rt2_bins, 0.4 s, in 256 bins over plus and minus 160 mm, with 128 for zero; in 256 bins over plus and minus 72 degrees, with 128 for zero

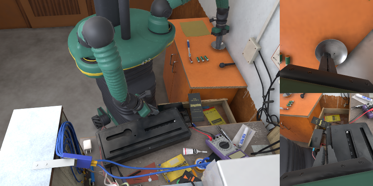R 368 -51 61, 9 64 -77, 99 -10 4, 11. L 141 683 -12, 26 -5 -97, 20 98 0, 1. Base. Camera 827 -453 942, -53 36 -77, 56 83 0

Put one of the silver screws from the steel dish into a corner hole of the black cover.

0 128 128 128 128 128 128 228 124 121 128 128 128 128 255 128 128 128
